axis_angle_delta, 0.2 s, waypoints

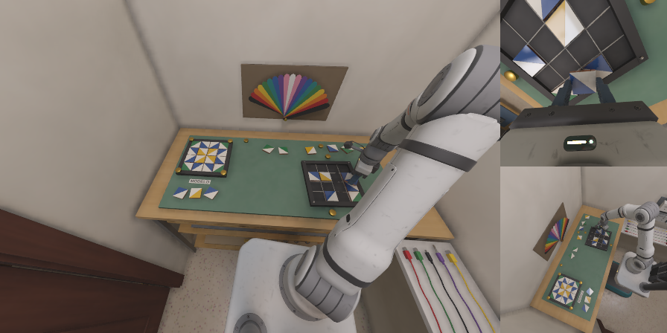R 480 -213 73, 0 0 -100, 90 -43 0, 47. Base. Camera -1 162 672, 61 10 -78, 16 -99 0

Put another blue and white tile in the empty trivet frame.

position: -1.3 4.8 0.1; rotation: 0.03 0.00 1.00 8.9; gripper: 3.7
base: 0.0 0.0 0.0
